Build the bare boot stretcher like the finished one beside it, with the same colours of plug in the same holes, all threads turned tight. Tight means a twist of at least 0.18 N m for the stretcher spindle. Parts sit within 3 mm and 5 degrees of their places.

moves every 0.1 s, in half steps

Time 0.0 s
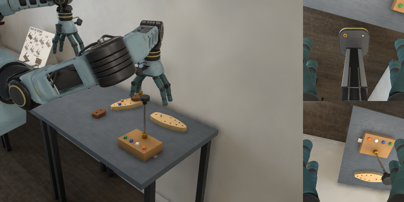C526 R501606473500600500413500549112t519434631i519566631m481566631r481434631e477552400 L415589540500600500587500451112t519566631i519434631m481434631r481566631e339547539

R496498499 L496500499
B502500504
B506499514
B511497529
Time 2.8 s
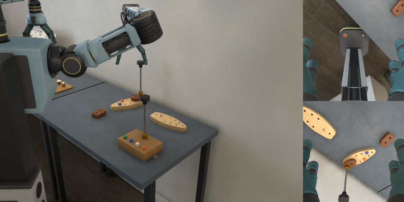C526 R479606569500600500400500496112t519434631i519566631m481566631r481434631e496552495 L369589582500600500600500503112t519566631i519434631m481434631r481566631e305547542

R527498491503496503500e507514485
R540500486504494504500e510518479
R546504484506490506500
R550508482506488509500
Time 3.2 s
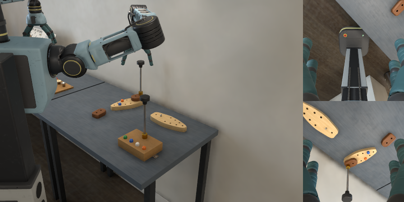C526 R486607568496600503400496492112t519434631i519566631m481566631r481434631e498556491 L369588582500600500600500503112t519566631i519434631m481434631r481566631e305547542

R550516482506484509500e515542475
R548522484506480509500e514548480
R543528486507474510500e516560488
R534534492505468511500e514562497
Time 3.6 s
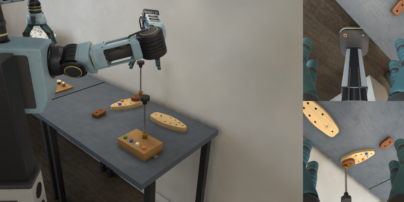C526 R495611566488599506403490478112t519434631i519566631m481566631r481434631e501564486 L369589582500600500600500503112t519566631i519434631m481434631r481566631e305547542

R523538500507460510500e513564507
R511540509506456509500e510558521
R501538518506450506500e508554531
R493532527506446503500e504546538
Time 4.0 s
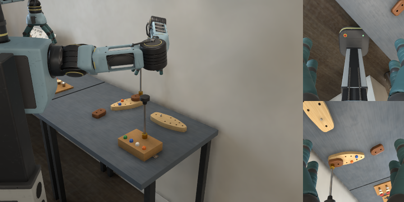C526 R497618568481598505414485452112t519434631i519566631m481566631r481434631e502574489 L369588582500600500600500503112t519566631i519434631m481434631r481566631e305547542

R487524532508444500500e499538545
R484514535507444496500e498528549
R485504537507444493500e494522554
R488494537506444489500e492502552 Le504496501
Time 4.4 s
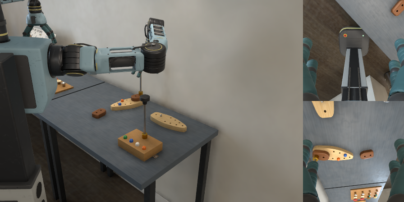C526 R495621575481598502435489424112t519434631i519566631m481566631r481434631e502580497 L369588582500600500600500503112t519566631i519434631m481434631r481566631e305547542

R492486535506448486500e491490548 Le504502501
R498474533505450482500e489480547
R504464530503452480500e488472542 Le504504501
R507464524503460480500e488468537
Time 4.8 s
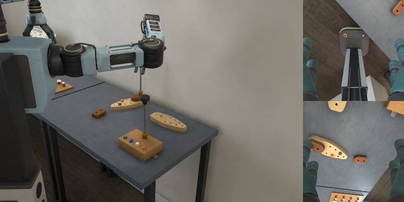C526 R495617581490600500460496409112t519434631i519566631m481566631r481434631e500577504 L369589582500600500600500503112t519566631i519434631m481434631r481566631e305547542

R508468517503470483500e491474525
R510470510502476484500e493478518
R508476506500482489500e493480515
R506482503502488493500
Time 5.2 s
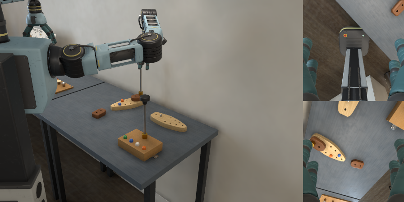C526 R497613583499600500473499404112t519434631i519566631m481566631r481434631e499573508 L369589582500600500600500503112t519566631i519434631m481434631r481566631e305547542

hold
hold
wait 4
R496496496
hold
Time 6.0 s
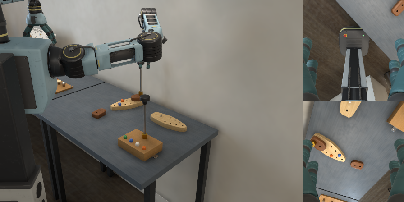C526 R497612583500600500474500403112t519434631i519566631m481566631r481434631e499573508 L369589582500600500600500503112t519566631i519434631m481434631r481566631e305547542

R496496496
hold
hold
R506518494499504499500t500505500i500495500m500495500r500505500
R514542492499510499500
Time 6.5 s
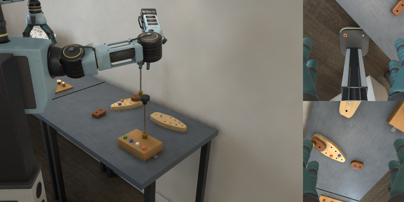C526 R498613583500600500473500404111t519437631i519564631m481564631r481436631e499573507 L369589582500600500600500503112t519566631i519434631m481434631r481566631e305547542

R527570488500516500500t500505500
R534590486500520500500t500501500i500499500m500499500r500501500
R541602485500522500500t500507502i500489503m500489503r500511503
R543606484501522499500t500501500i500499500m500499500r500501500
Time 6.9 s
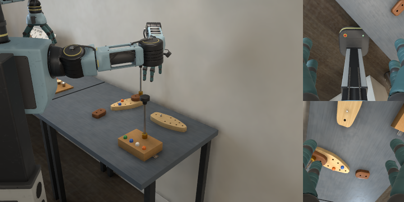C526 R504630581500600499462499408099t519442632i519557633m481557633r481443633e500577505 L369588582500600500600500503112t519566631i519434631m481434631r481566631e305547542

R546608484501524499500t500507501i500489502m500489502r500511502
R544608482501524499500t500513502i500480502m500480502r500520502
R544610482501524499500t500498499i500503499m500503499r500497499
R543610484501524499500
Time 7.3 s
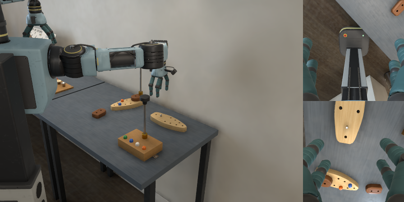C526 R512650578500600499449499414085t519447633i519549634m481549634r481451634e501580504 L369588582500600500600500503112t519566631i519434631m481434631r481566631e305547542

R544610485501524499500i500513497m500513497r500487497
R543608486501522499500
R537602486501520499500e488514539
R528592489501516499500
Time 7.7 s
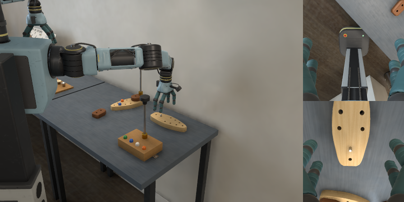C526 R520669576500600499438499422101t519441631i519559631m481559631r481441631e499583508 L369588582500600500600500503112t519566631i519434631m481434631r481566631e305547542

R517574492
R509556494
R501532496501502499500
hold
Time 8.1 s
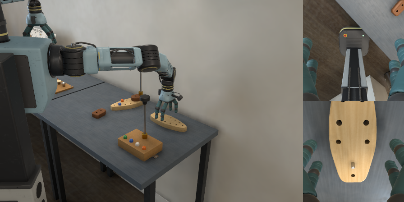C526 R522679576500600499435500424101t519441631i519559631m481559631r481441631e497586513 L369589582500600500600500503112t519566631i519434631m481434631r481566631e305547542

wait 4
R497496500
hold
hold
hold
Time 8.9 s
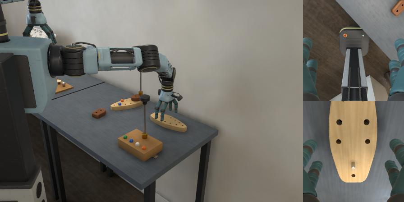C526 R522679576500600500435500424101t519441631i519559631m481559631r481441631e497586514 L369589582500600500600500503112t519566631i519434631m481434631r481566631e305547542

R499510499
R499524499
R499534499
R500536497
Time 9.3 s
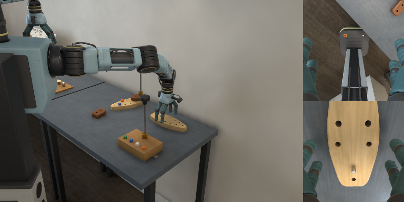C526 R522683576500600500435500424101t519441631i519559631m481559631r481441631e496588516 L369588582500600500600500503112t519566631i519434631m481434631r481566631e305547542

R497534497
R499530496t500506500i500495500m500495500r500505500
R497518497t500512500i500489500m500489500r500511500
R497508497500502500500t500512500i500489500m500489500r500511500
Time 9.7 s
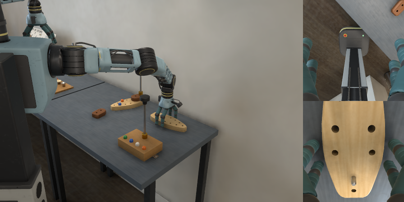C526 R522688576500600499435500424092t519446631i519555631m481555631r481445631e494591518 L369589582500600500600500503112t519566631i519434631m481434631r481566631e305547542

Rt500511500i500489500m500489500r500511500
Rt500503500i500496500m500496500r500504500
Rt500510500i500485500m500485500r500515500
Rt500520499i500470498m500470498r500529498
Rt500526498i500461495m500462495r500537495
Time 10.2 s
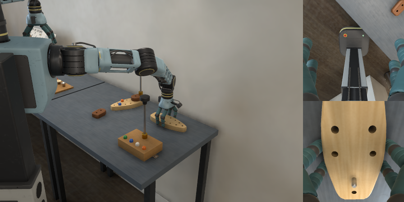C526 R522689576500600499434499425076t519454631i519547631m481546632r481455632e494591518 L369588582500600500600500503112t519566631i519434631m481434631r481566631e305547542

R499494499
R497476497
R497450497
R497424497
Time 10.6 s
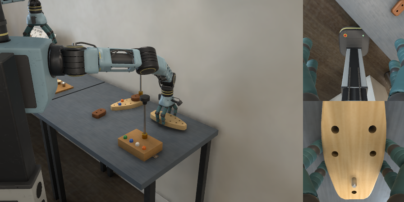C526 R522684576500600499434499425075t519455631i519546632m481546632r481455632e495589517 L369589582500600500600500503112t519566631i519434631m481434631r481566631e305547542

R497404497
R497388497
R496378499
R496374499
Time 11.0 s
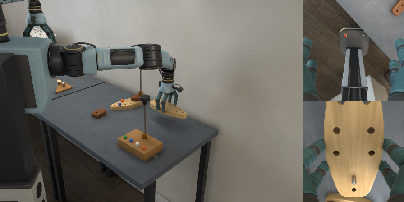C526 R522665576500600500434500425075t519455631i519546632m481546632r481455632e499583509 L369588582500600500600500503112t519566631i519434631m481434631r481566631e305547542

R497372500
R497372497
R497370497
R497370497
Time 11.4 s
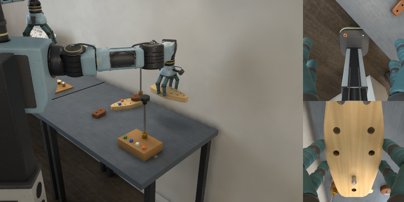C526 R522643576500600500434500425075t519455631i519546632m481546632r481455632e501580503 L369589582500600500600500503112t519566631i519434631m481434631r481566631e305547542

R496372499
R496376499
R496384499
R496404499
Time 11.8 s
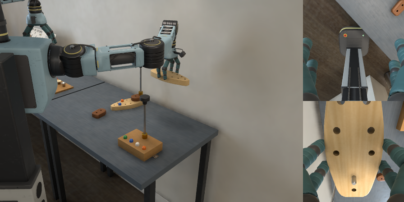C526 R522622576500600500434500425075t519455631i519546632m481546632r481455632e501577502 L369589582500600500600500503112t519566631i519434631m481434631r481566631e305547542

R496428499
R496458499
hold
hold
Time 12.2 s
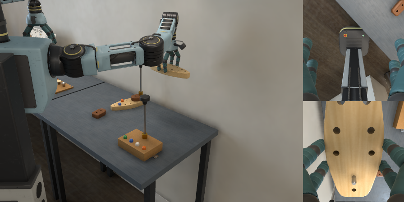C526 R522615576500600499434500425075t519455631i519546632m481546632r481455632e500576504 L369589582500600500600500503112t519566631i519434631m481434631r481566631e305547542

hold
R497496497
hold
B500500497
B500501490
B500503478
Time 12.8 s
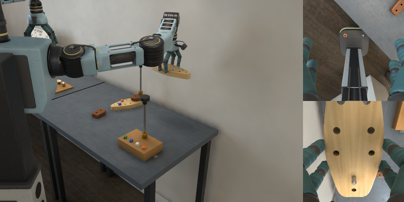C526 R524615574500600499433499426075t519455631i519546632m481546632r481455632e501575503 L371589582500600500600500501112t519566631i519434631m481434631r481566631e306547542

B499504467
B499505456
B499506447
B499507439
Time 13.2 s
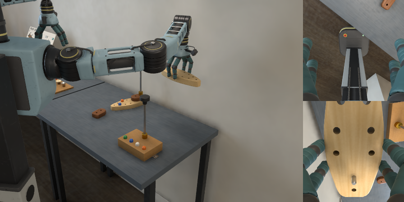C526 R535615551500600499423499436075t519455631i519546632m481546632r481455632e502575486 L385588581500600500599500487112t519566631i519434631m481434631r481566631e314547550

B499507432
B499508427
B499508424
B499508422
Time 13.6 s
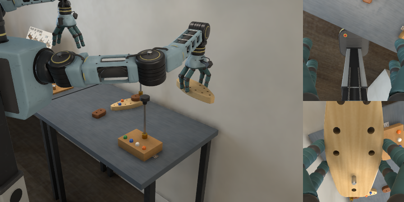C526 R546615513500600499411499455075t519455631i519546632m481546632r481455632e500575458 L407589576500600500594500465112t519566631i519434631m481434631r481566631e330547561

B499508422
B499509424
B499508428
R494496500 B499507434
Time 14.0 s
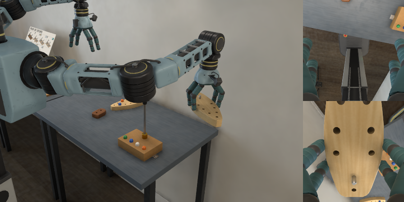C526 R549615473500600500403500476075t519455631i519546632m481546632r481455632e491575429 L427588565500600500584500445112t519566631i519434631m481434631r481566631e349547569

B499507441
B499506449
B500505458
B500503469
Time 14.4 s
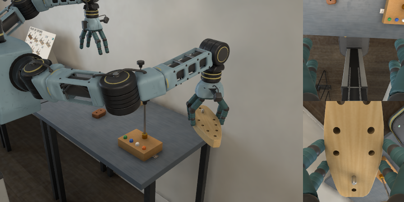C526 R545615447500600500400500491075t519455631i519546632m481546632r481455632e481575411 L439588557500600500575500434112t519566631i519434631m481434631r481566631e363547572

B500502480
B500501491
hold
hold
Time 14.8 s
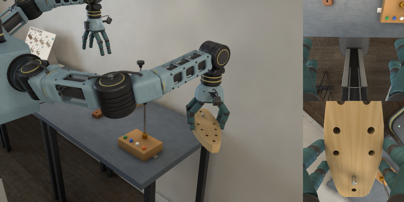C526 R544615443500600500400499493075t519455631i519546632m481546632r481455632e478575407 L441589555500600500573500432112t519566631i519434631m481434631r481566631e367547572

hold
hold
hold
R479506512
R460516531
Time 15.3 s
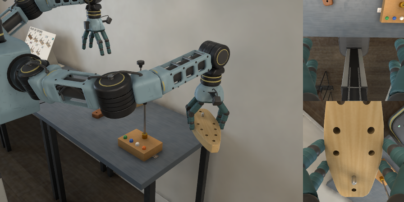C526 R544615443500600500400500493075t519455631i519546632m481546632r481455632e478576407 L441589555500600500573500432112t519566631i519434631m481434631r481566631e366547572

R437530550
R421538562
R410546571
R404548574
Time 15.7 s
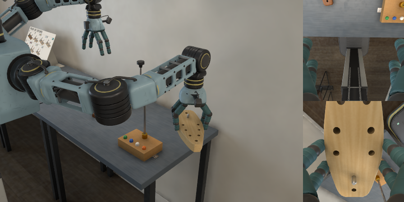C526 R532622454500600499400500493075t519455631i519546632m481546632r481455632e475578403 L440588555500600500573500432112t519566631i519434631m481434631r481566631e366547572

R404550574
R404548576
R404548576
R404550576
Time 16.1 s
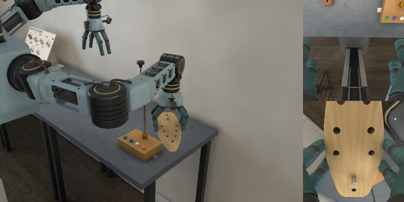C526 R515632467500600499400500493075t519455631i519546632m481546632r481455632e475580402 L441589555500600500573500432112t519566631i519434631m481434631r481566631e367547572

R405550578
R407550579
R408548581e528494546
R411550581e532492558 Le501496499
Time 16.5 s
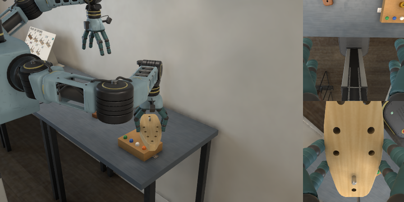C526 R499641481500600499400500493075t519455631i519546632m481546632r481455632e478580408 L441588555500600500573500432112t519566631i519434631m481434631r481566631e367547572

R412550585503498500500
R415550588
R419548589
R421550591e531506604
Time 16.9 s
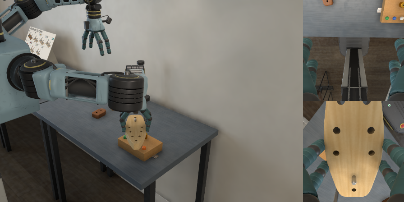C526 R485651496500600500400500493075t519455631i519546632m481546632r481455632e484579421 L441589555500600500573500432112t519566631i519434631m481434631r481566631e367546572

R424550594e524510614
R426550596e515514622
R428548598e507516622
R429548599
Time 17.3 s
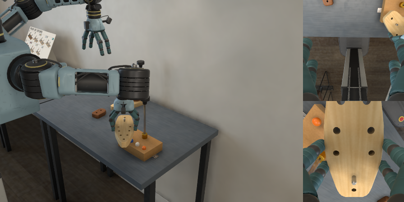C526 R472660512500600499400500493075t519455631i519546632m481546632r481455632e488581442 L441589555500600500573500432112t519566631i519434631m481434631r481566631e367547572

R428548598
R429550599
R429550599
R429550599
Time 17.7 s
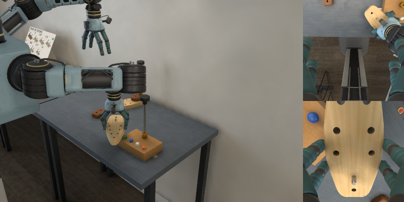C526 R460670530500600499400500493075t519455631i519546632m481546632r481455632e484587463 L440589555500600500573500432112t519566631i519434631m481434631r481566631e367547572

R434548592
R439548581
R455544560
R470540541
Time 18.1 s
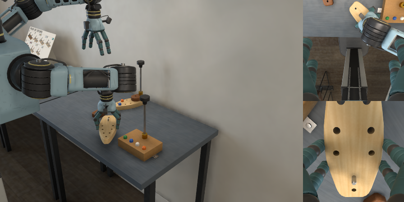C526 R449679544500600499400499493075t519455631i519546632m481546632r481455632e475594479 L440589555500600500573500432112t519566631i519434631m481434631r481566631e367547572

R481538524
R488538514
R493536507
R497534503i501463494m501463494r501536494
